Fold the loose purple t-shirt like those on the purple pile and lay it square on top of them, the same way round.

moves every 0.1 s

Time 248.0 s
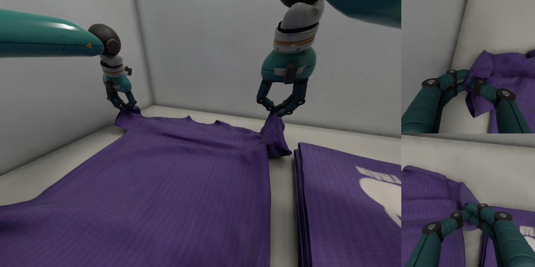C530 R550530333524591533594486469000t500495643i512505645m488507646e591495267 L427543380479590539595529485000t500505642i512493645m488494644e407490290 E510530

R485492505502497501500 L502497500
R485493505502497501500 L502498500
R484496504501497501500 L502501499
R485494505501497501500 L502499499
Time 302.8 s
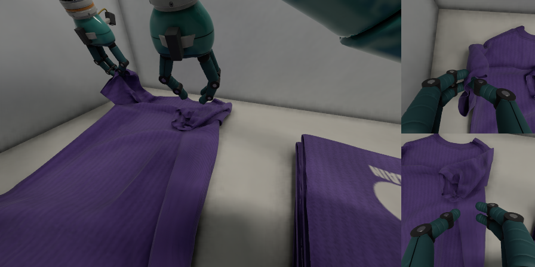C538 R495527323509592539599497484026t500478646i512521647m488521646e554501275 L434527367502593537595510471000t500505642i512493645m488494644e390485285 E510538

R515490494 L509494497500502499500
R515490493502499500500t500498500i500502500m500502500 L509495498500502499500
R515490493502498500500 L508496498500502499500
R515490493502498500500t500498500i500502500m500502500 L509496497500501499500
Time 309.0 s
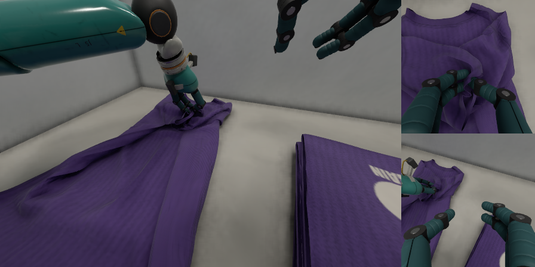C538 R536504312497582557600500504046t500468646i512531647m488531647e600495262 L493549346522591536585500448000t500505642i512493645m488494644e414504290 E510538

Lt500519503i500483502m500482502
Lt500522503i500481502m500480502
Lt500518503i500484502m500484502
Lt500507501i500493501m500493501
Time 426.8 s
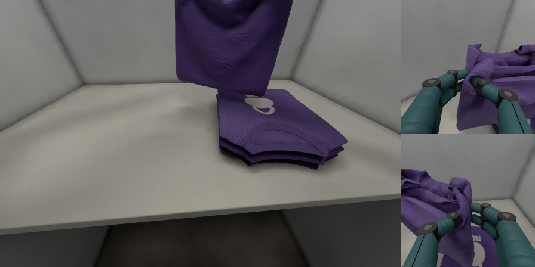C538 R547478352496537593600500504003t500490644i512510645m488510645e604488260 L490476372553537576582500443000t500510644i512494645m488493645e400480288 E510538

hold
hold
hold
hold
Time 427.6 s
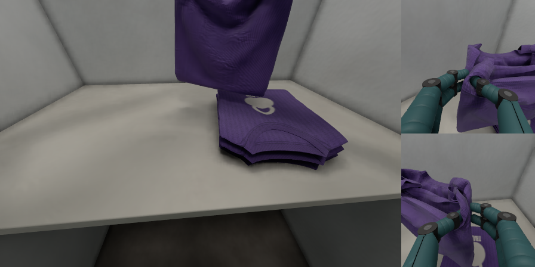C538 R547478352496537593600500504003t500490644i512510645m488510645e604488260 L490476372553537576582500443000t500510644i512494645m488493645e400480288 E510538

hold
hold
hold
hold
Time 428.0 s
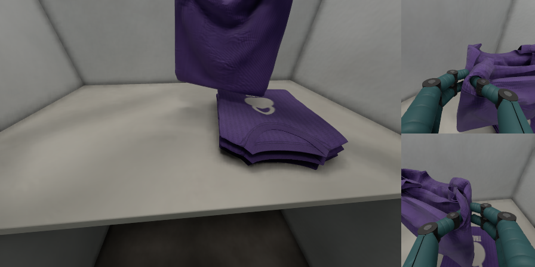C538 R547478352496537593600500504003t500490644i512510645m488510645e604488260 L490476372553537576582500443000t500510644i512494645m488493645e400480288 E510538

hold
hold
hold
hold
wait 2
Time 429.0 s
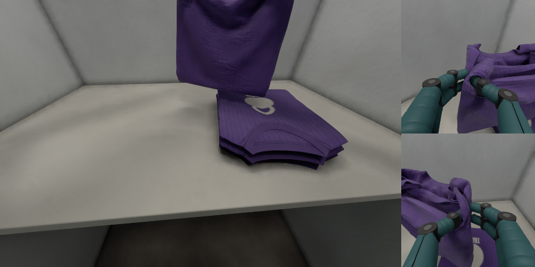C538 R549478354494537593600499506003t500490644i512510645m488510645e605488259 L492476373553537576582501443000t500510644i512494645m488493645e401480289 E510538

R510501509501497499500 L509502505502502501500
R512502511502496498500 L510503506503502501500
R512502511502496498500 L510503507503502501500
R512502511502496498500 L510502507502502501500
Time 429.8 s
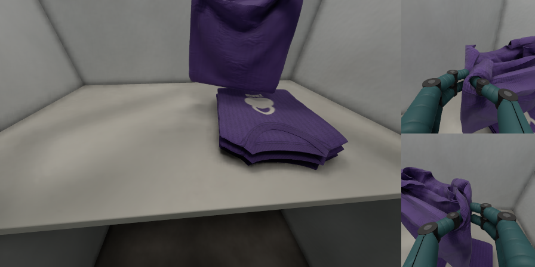C538 R559480364486532594598493517003t500490644i512510645m488510645e610488255 L501478379557533576578508438000t500510644i512494645m488493645e409481292 E510538

R511502511502496499500 L510503507502502501500
R512501511502496498500 L510502507502502501500
R512502511501496498500 L510503506502502501500
R512502511501496498500 L510502506502502501500
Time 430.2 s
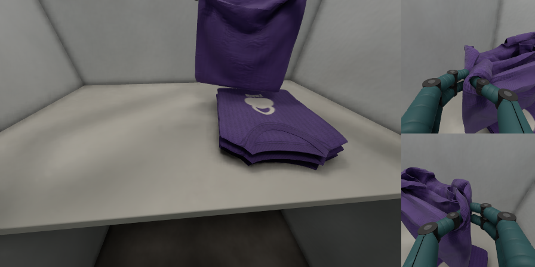C538 R564480369481531593597490523003t500490644i512510645m488509645e612485254 L505479382559532575576511436000t500510644i512494645m488493645e413482294 E510538

R512502511502496498500 L510502506503502501500
R512501511502496498500 L510503506503502501500
R511501512502496498500 L511503506502502501500
R511501512502497498500 L510502507502502500500
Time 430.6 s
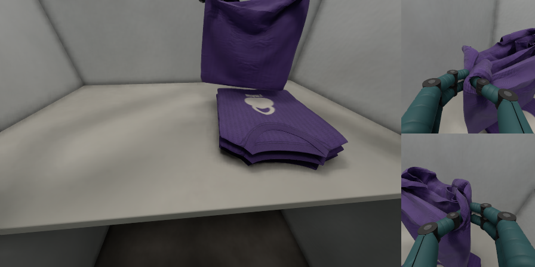C538 R569481374477529593595486528003t500490644i512510645m488509645e612483254 L510480385560530574574514434000t500510644i512494645m488493645e417481295 E510538

R512503511501497498500 L510502507502502501500
R512502511501496498500 L510503506502502501500
R512501511502496498500 L510502506503502501500
R512502511502496498500 L510503506503502501500
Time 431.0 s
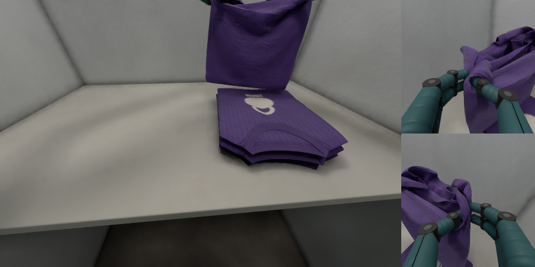C538 R574482379473528592593483533003t500490644i512510645m488509645e612480255 L514482387562528573571518432000t500510644i512494645m488493645e422481296 E510538

R512502511502496498500 L510501506502502501500
R512501511502497498500 L510502506502502501500
R512502511502497498500 L510503506502502501500
R511501512502496498500 L510503507502502501500
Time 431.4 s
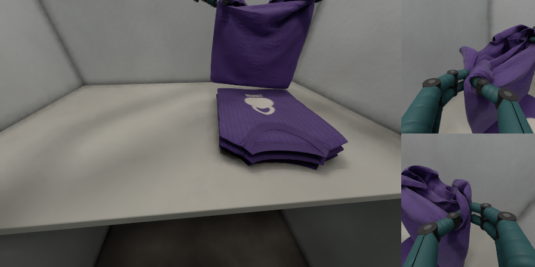C538 R579483384468526591590479537003t500490644i512510645m488509645e610479257 L519482390564526572569521431000t500510644i512494645m488493645e427480297 E510538

R512501512502496498500 L511502507502502501500
R512501512502496498500 L510503506503502501500
R511501510501497498500 L509502505
R509501508501497498500 L508501505502501500500
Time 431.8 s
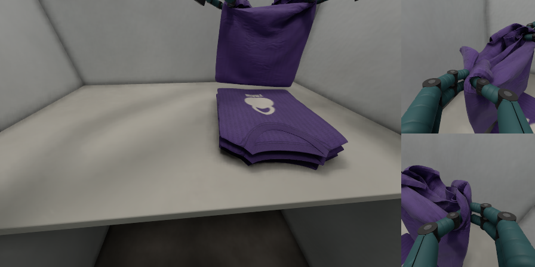C538 R584483389464525590588476542003t500490644i512510645m488509645e605480262 L523483393566525571567524430000t500510644i512494645m488493645e432479298 E510538

R507501506 L506501504
R505501505501499499500 L504501502501501501500
hold
Rt500511495
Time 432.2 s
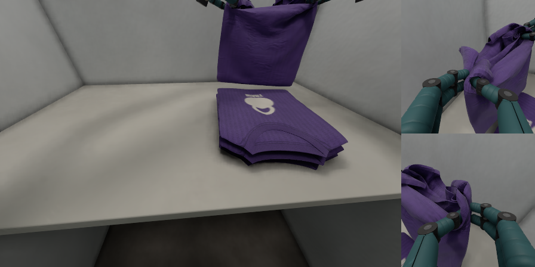C538 R585484390463524590587475543003t500490644i512510645m488509645e601480264 L525484394566524571566526429000t500510644i512494645m488493645e435478298 E510538

L500501500
hold
L500500500
hold
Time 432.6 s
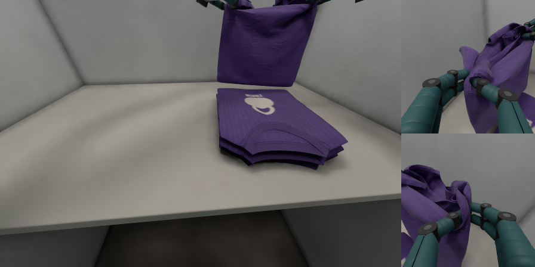C538 R585484390463525590587475543003t500490644i512510645m488509645e601480264 L525484394566524571566526429000t500510644i512494645m488493645e435478298 E510538

hold
hold
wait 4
R500501502501499500500 L499501499
R500502504501499499500 L499502497501501500500
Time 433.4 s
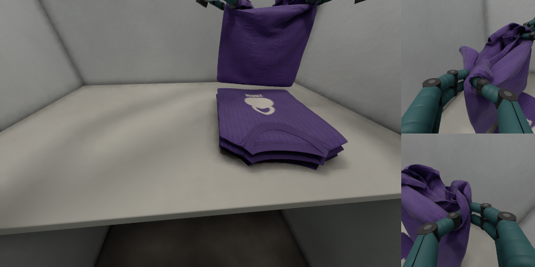C538 R585484391462524589586474543003t500490644i512510645m488509645e601480264 L525484394566524571566526429000t500510644i512494645m488493645e434478298 E510538

R499503506501499499500 L498504496502502501500
R499503506502499498500 L498505495502502501500
R499506505502498497500 L498507494502502501500
R500507504502498497500 L498508493502502501500
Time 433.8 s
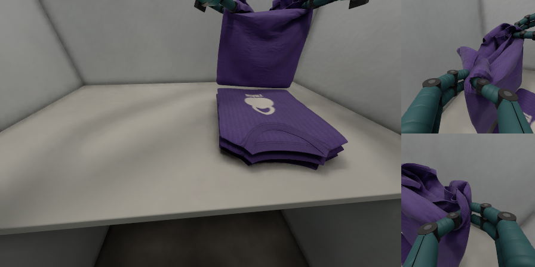C538 R585487393461523589584471545003t500490644i512510645m488509645e596480267 L524487391568523570563529428000t500510644i512494645m488493645e432480298 E510538

R500508501502498497500 L499509493503502502500
R500510497502498497500 L499509494503502503500
R500509495502498497500 L499508494503502503500
R500507494502498497500 L499506494503502503500
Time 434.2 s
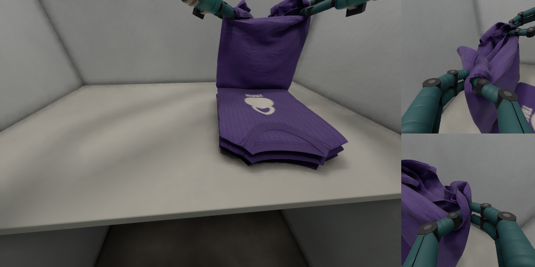C538 R585490392459522589582466546003t500490644i512510645m488509645e596483267 L523490389569522569560534428000t500510644i512494645m488493645e429483297 E510538

R500505492501498497500 L499505493502502502500
R499504491501498497500 L499505492502502502500
R500503491502498497500 L499503492502502502500
R499503490502498498500 L499502492502502502500
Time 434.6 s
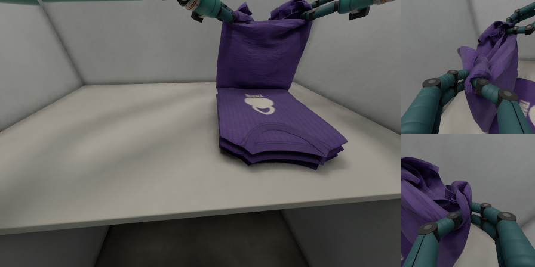C538 R584492388458522588579461548003t500490644i512510645m488509645e600486264 L523492385570522567557538427000t500510644i512494645m488493645e426485296 E510538

R499503488501498498500 L499502492502502502500
R499502488501498497500e514503489 L499503491502502502500
R498502488501498497500 L499502490502502502500
R499502488501498498500 L498502491502502502500
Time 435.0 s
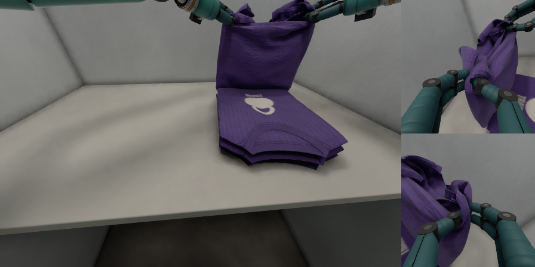C538 R584493383456523587576457549003t500490644i512510645m488509645e605488259 L523493381572523566554542427000t500510644i512494645m488493645e423486295 E510538

R499503488501497498500 L499502492502502502500
R499502488502497497500 L499502492502502502500
R499503489501498497500 L499503491502502502500
R499503489501498497500 L499503491502502502500
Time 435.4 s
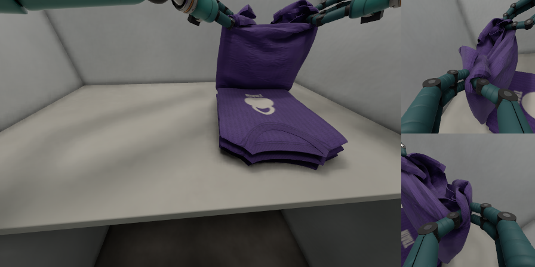C538 R583494378454523586572453551003t500490644i512510645m488509645e609491254 L522495377573523565550546427000t500510644i512494645m488493645e421487294 E510538

R498503489501498497500 L499503492502502502500
R499504490501498497500 L499503492502502503500
R499504490501498497500 L499504492502502503500
R499504490501498498500 L499504492502502502500
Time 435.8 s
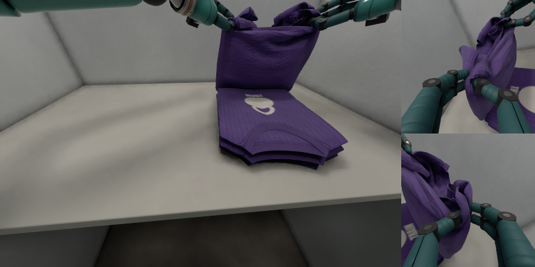C538 R583496374453523585569449552002t500490644i512510645m488509645e612492250 L522496374574524563546550427000t500510644i512494645m488493645e418488294 E510538

R500504490501498498500 L499504492501502502500
R499504490501498497500 L499503492501502503500
R499504490501498497500 L499503492502502503500
R499504490501498497500 L499504492502502502500
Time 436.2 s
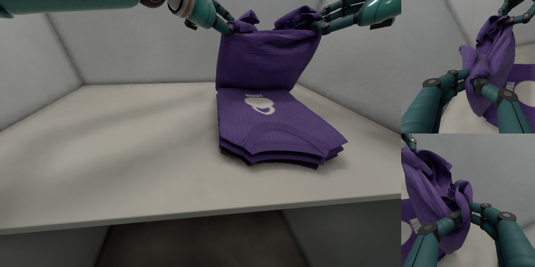C538 R582498369451524584565446553002t500490644i512510645m488509645e615494247 L522498370575525562542554427000t500510644i512494645m488493645e416488293 E510538

R500504490500498497500 L499505492502502502500
R500504490500499497500 L499504492502502502500
R499504491501499497500 L499504493502501502500
R499504492501498498500 L499503494501501502500
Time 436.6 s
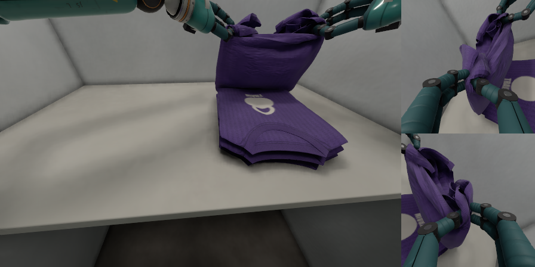C538 R582500365451526583562443554002t500490644i512510645m488509645e617495243 L521500367575525561539557428000t500510644i512494645m488493645e414490292 E510538

R500503494 L500502495501501502500
R500501496500499499500i500491497 L500502497
R500501498
hold
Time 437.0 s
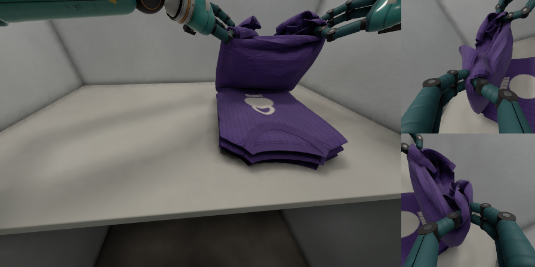C538 R582501364450526583561442555002t500490644i512509646m488509645e618495242 L521501366575526561538558428000t500510644i512494645m488493645e413490291 E510538

hold
hold
Ri500491496
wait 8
R500501498501500499500 L499500498500501501500
R500502496501499498500 L499501497501502501500
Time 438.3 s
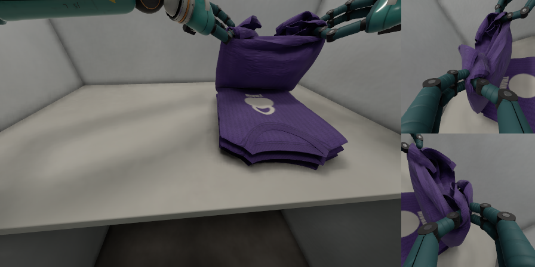C538 R582501363450526583560441554002t500490644i512509645m488509645e618496241 L521501366576526560537558428000t500510644i512494645m488493645e413490291 E510538

R500503494501498498500 L499502495502502502500
R499503492501498497500 L499504493502502502500
R499504491501498497500e506498492 L499505492502503503500
R499505490501498496500 L499506491502503503500
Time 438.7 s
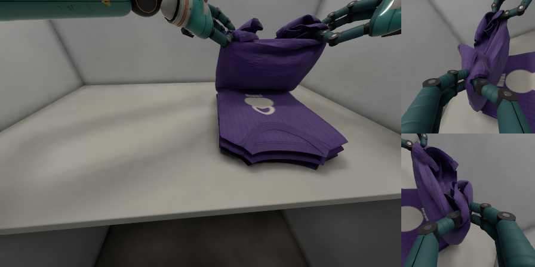C538 R582503360449527582556438555002t500490644i512509645m488509645e620496239 L521503363577527558532562428000t500510644i512494645m488493645e411489291 E510538

R500506489501497496500 L499505491502504503500
R499506489501497496500 L498506491503504503500
R500506490501497496500 L499505491503503503500t500487494i500508497m500509496
R499507490501497496500 L499506490502503503500t500489495i500507497m500508496
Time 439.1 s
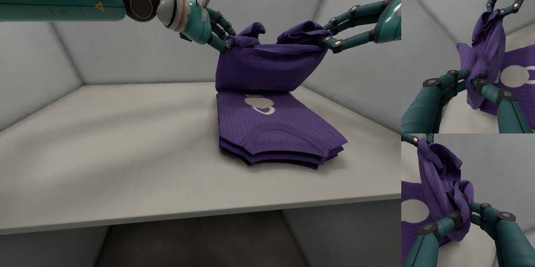C538 R581506356447529580550434556002t500490644i512509645m488509645e622497235 L521506358578528555526565429000t500509644i512495645m488493645e409489290 E510538

R499506489501497497500 L499506491502504504500
R499506489501497496500 L498506491503504504500
R500506490502497496500 L499506491503503503500
R500507490502497496500 L499507491502503503500
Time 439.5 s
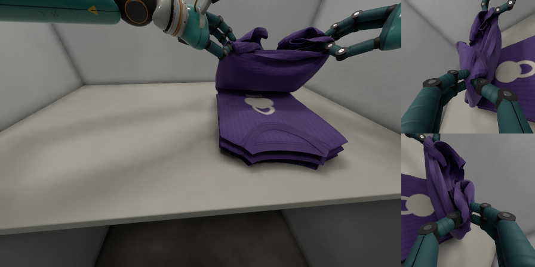C538 R581509351445530578543430557002t500490644i512509645m488509645e623498232 L520508355580530552519569431000t500510644i512495645m488493645e407488290 E510538

R499507490501497496500 L499507491502504503500
R499506490501497496500 L499506491503504503500
R499506490501496496500 L499506491503503504500
R500507490501496496500 L499507491503503504500
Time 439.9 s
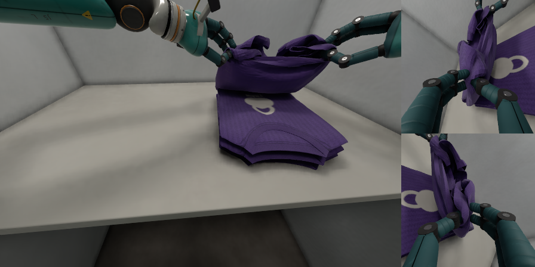C538 R580511347443532576536427558002t500490644i512509645m488509645e624499229 L520511351581532549512573433000t500510644i512495645m488493645e405487289 E510538

R500508490502497496500 L499507491503504504500
R499508490502497496500 L498507491503504503500
R499507491501496495500 L498507491503503503500
R500507491501496495500 L499508491503503504500
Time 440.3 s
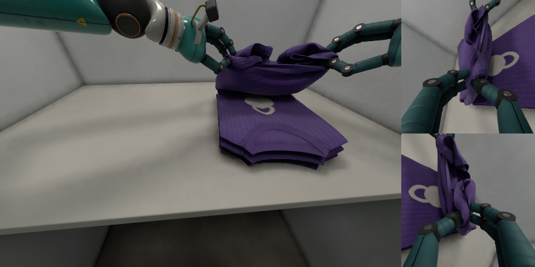C538 R580515343442534574528423558002t500490644i512509645m488509645e624501226 L519515347582534547505576436000t500510644i512495645m488493645e404486289 E510538

R500507490502497496500 L499507491503503504500
R500508490502497496500 L499507492502503503500
R499507491501497496500 L499508492502504504500
R499508491501496496500 L499507492503504504500
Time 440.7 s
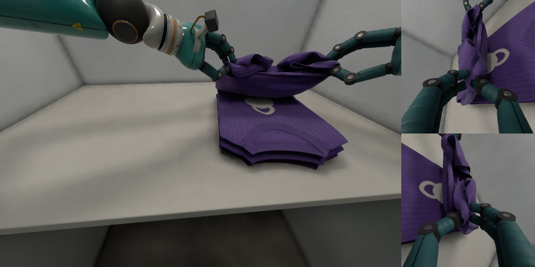C538 R579518338440536572521421557002t500490644i512509645m488509645e625502223 L519518343582537544497579439000t500510644i512495645m488493645e403485289 E510538

R500507491501496496500 L499507492503503503500t500487494i500508497m500510496
R500507492501497496500 L499508492503503503500t500488494i500507497m500508496
R499507492502497496500 L499507492503504504500t500489495
R499508492502496496500 L499507492503504504500m500509496
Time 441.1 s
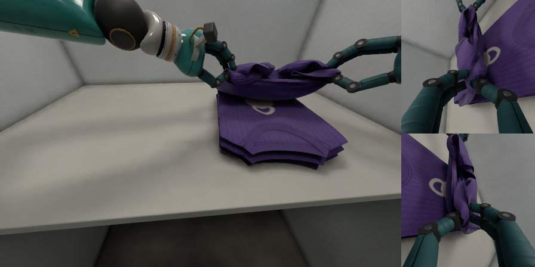C538 R579522335439538569513418556002t500490644i512509645m488509645e625503221 L519522340582539541490581443000t500509644i512495645m488493645e402485288 E510538

R500508492501496496500 L499507493502503503500
R500508492501496496500 L499508493502503503500t500488495
R500507492501496496500 L499508493503503503500
R499507492501496496500 L499507493503504503500
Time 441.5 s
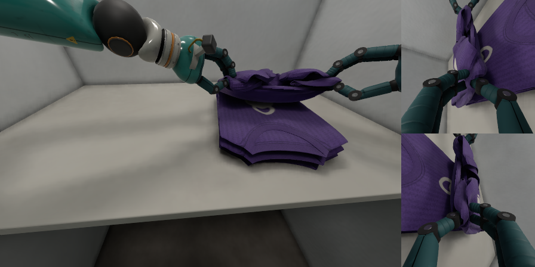C538 R579525331437540566505417555002t500490644i512509645m488509645e625504219 L518525336583541539484583447000t500509644i512494645m488493646e402485288 E510538

R500507492502496495500 L499507493503504504500i500508497
R500507493502496496500 L500507494503503504500t500487493i500509496m500511495
R500507494501497496500e502498497 L499507495502503503500t500488494i500508497m500510496
R500506495501497497500e502497498 L499506495501503502500
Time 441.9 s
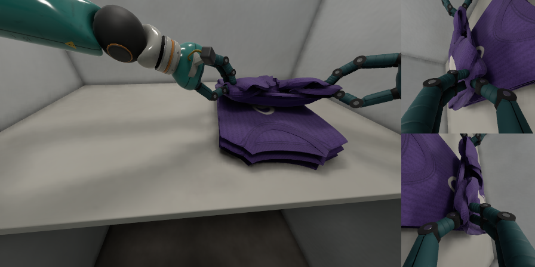C538 R579528328436543564497416554002t500490644i512509645m488509645e626505217 L518528334583543536478584451000t500509644i512494645m488493646e402483288 E510538

R500504496501498498500e501499498 L499504497502502502500t500487493i500510496m500511495
R500503497500499498500 L499503498t500488494i500509496m500510495
R500502498 L500502498e499505499
Le499503499
